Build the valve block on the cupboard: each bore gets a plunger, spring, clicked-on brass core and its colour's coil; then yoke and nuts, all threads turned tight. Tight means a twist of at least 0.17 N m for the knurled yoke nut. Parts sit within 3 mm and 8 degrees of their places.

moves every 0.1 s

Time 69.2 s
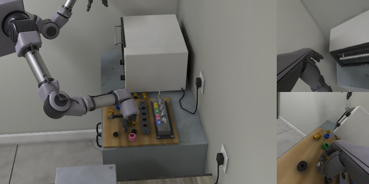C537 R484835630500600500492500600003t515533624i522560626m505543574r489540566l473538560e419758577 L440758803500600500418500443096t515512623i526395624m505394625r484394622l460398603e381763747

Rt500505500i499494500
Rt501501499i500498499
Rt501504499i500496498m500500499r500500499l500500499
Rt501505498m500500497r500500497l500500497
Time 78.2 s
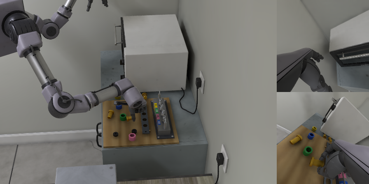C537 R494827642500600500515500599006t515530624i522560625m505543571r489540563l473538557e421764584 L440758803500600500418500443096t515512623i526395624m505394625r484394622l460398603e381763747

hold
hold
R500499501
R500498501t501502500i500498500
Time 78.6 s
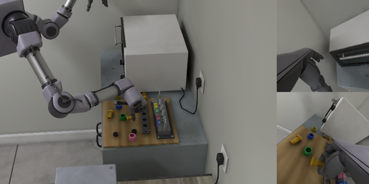C537 R495827642500600500515500599006t515530624i522560625m505543571r489540563l473538557e421764584 L440758803500600500418500443096t515512623i526395624m505394625r484394622l460398603e381763747

R500497500
hold
hold
Rm500500501
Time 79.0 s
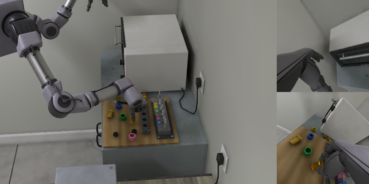C537 R495826642500600500515500599007t515530625i522561626m505543571r489540563l473538557e422764584 L440758803500600500418500443096t515512623i526395624m505394625r484394622l460398603e381763747

Rr500500501
hold
R501499500t500504499i500496499
R506493499500501500500t500508498i499493498m500500498r500500498l500501499
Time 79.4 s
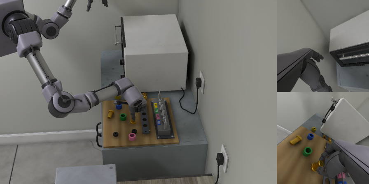C537 R495826642500600500515500599006t515530624i522560626m505543572r489540564l473538557e422764584 L440758803500600500418500443096t515512623i526395624m505394625r484394622l460398603e381763747

R512487498500503501500m500500497r500500497l500500498
R521483496500507502500t501509498i499492498m500500497l500500498
R528482495500511503500t502508498m500500497r500500497l500500498
R535480493501514504500m500500497l500500498
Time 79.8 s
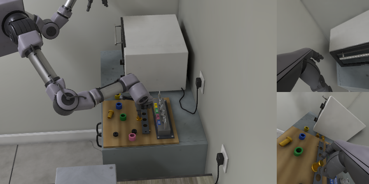C537 R504819640497600500526500597005t514532624i522560626m505543568r489540560l473538555e426762586 L440758803500600500418500443096t515512623i526395624m505394625r484394622l460398603e381763747

R540479492501516504500m500500497r500501497l500501498
R543479492501517504500
R543481492502518504500i499492497m500501498l500501499
R539484493502516504500
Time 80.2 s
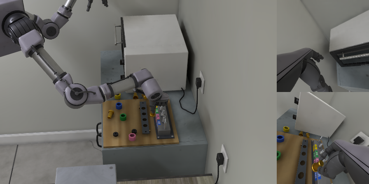C537 R520811637491599505548500588005t514532624i522560626m505544565r488541558l473539553e435760594 L440758803500600500418500443096t515512623i526395624m505394625r484394622l460398603e381763747

R535488493501513503500
R529495495501509502500
R520502496
R510504498
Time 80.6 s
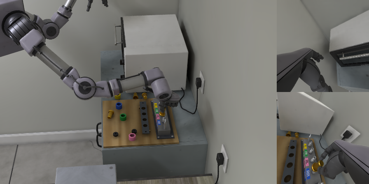C537 R531810635488599508557500582005t514531624i522560626m505544565r488541558l473539553e444758604 L440758803500600500418500443096t515512623i526395624m505394625r484394622l460398603e381763747

R504502500
R501501500499501500500
R500500500
hold
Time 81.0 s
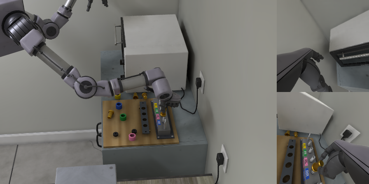C537 R531810635488599507558501582005t514531624i522560626m505544565r488541558l473539553e445758606 L440758803500600500418500443096t515512623i526395624m505394625r484394622l460398603e381763747

R500500500500500499500
R499500499499500495500
R498500499498500490500
R497501499497500488500
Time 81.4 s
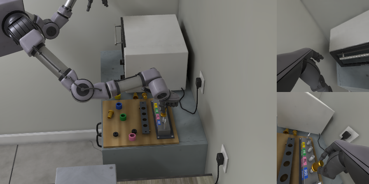C537 R531810634497600505558497582005t514531624i522560626m505544565r488541558l473539553e441759602 L440758803500600500418500443096t515512623i526395624m505394625r484394622l460398603e381763747

R497501500498500488500
R498503501
R499505500500500497500
R501506500
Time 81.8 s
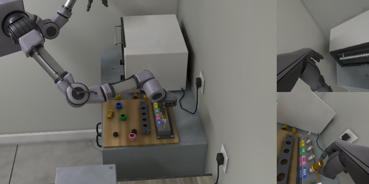C537 R531811635506600504557493582005t514531624i522560626m505544565r488541558l473539553e437761597 L440758803500600500418500443096t515512623i526395624m505394625r484394622l460398603e381763747

R500506500t503507498r500501499l500501499
R500505500
R500505500
hold
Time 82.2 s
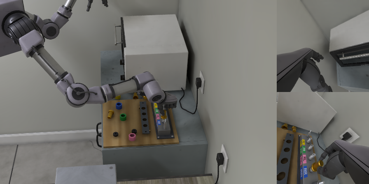C537 R531814635506600504557493582006t515531624i522560626m505544565r488542557l472540552e436762598 L440758803500600500418500443096t515512623i526395624m505394625r484394622l460398603e381763747

R500502500
hold
hold
R500504500
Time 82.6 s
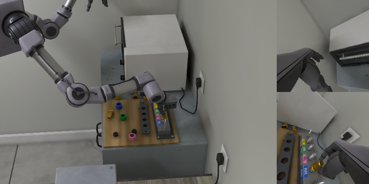C537 R531814635506600504557493582006t515531624i522560626m505544565r488542557l472540552e436762598 L440758803500600500418500443096t515512623i526395624m505394625r484394622l460398603e381763747

R500509500
R500511500
R500510500t501506499i499494498
R500506500t501502500i500498500
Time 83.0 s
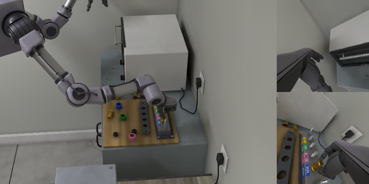C537 R531818634506600504557493582006t515531624i522560626m505544565r488542557l472540552e436763600 L440758803500600500418500443096t515512623i526395624m505394625r484394622l460398603e381763747

R500504500t500499500i500501500
hold
Rt500499500i500501500
Rt500499500i500501500
Rt500497500i500503500
Rt500496500i500504500
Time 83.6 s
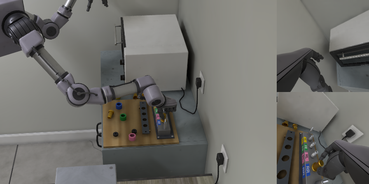C537 R531819634506600504557493582010t515529624i522562626m505544565r488542557l472540552e436764600 L440758803500600500418500443096t515512623i526395624m505394625r484394622l460398603e381763747

Rt500497500i500504500m500500502r500499502l500499501
Rt500499500m500499505r500499505l500499504
Rt500501500m500499507r500498506l500499505
R500500500499500501500t500499500i500502500m500500506r500499506l500499505
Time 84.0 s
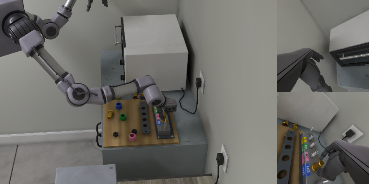C537 R531819634506600504557493582014t515526624i522566626m505544568r488541560l473539554e436764600 L440758803500600500418500443096t515512623i526395624m505394625r484394622l460398603e381763747

R500500500499499502500m500500504l500499504
R500501500499499502500m500500503r500500503
R500503500499500502500
R500506500498501502500
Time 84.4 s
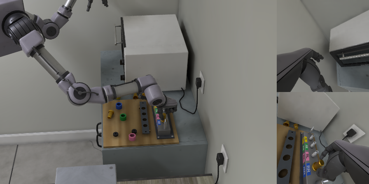C537 R531819634504600502557496582015t515525624i522568626m505543574r489540566l473538559e437764602 L440758803500600500418500443096t515512623i526395624m505394625r484394622l460398603e381763747

R501507500498501503500t501502500i500496499
R501508500499500503500t500506500i499493499
R500508500499500502500t500509500
R500506501t500505500i500496500
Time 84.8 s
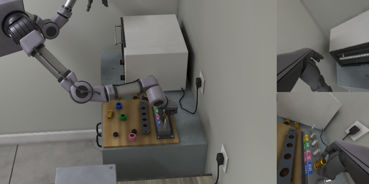C537 R531822634500600501557499582009t515528624i522563625m505543574r489540566l473538559e439764606 L440758803500600500418500443096t515512623i526395624m505394625r484394622l460398603e381763747

Rt500504500i499496500
R500500500t501504498i500495498m500500499
Rt501511496i499489496m500500497r500500497l500500498
Rt502517494i499485494
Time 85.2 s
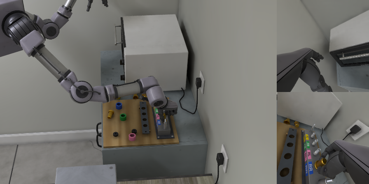C537 R531823634500600500558500582005t514532624i522561625m505543573r489540565l473538559e439764606 L440758803500600500418500443096t515512623i526395624m505394625r484394622l460398603e381763747

Rm500500497r500500497l500500497
Ri499485494m500500497r500500497
R500502500m500500497l500500498
R500504500t505515495m500500497r500500497l500500498
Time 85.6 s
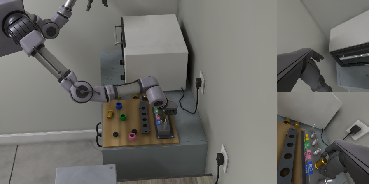C537 R531823634500600500558500582003t513533624i522560625m505543569r489540561l473538556e439764606 L440758803500600500418500443096t515512623i526395624m505394625r484394622l460398603e381763747

R499506499m500500497r500500497l500500498
R498507498
R497510498m500500497r500501497l500501498
R497512497
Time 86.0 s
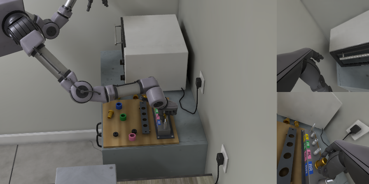C537 R531824635501600501558499582004t514533624i522560624m505543566r488541558l473538554e439764606 L440758803500600500418500443096t515512623i526395624m505394625r484394622l460398603e381763747

R496514497
R495515496t503516495m500501498r500501499l500501498
hold
hold
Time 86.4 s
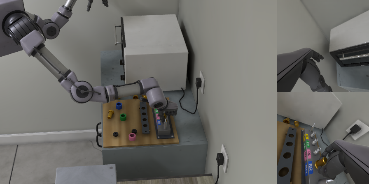C537 R531824634501600501557499582004t514532624i522560624m505544563r488542556l472539551e439765606 L441758803500600500418500443096t515512623i526395624m505394625r484394622l460398603e381763747

hold
R496510497
R497506498
R498502499
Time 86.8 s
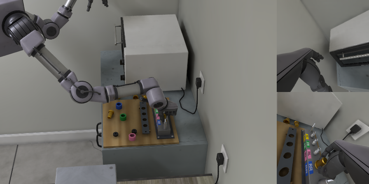C537 R531824634501600501558499582004t514533624i522560624m505544563r488542556l472540551e439765606 L440758803500600500418500443096t515512623i526395624m505394625r484394622l460398603e381764747

R498498500
R499498500
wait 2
R500499500
hold
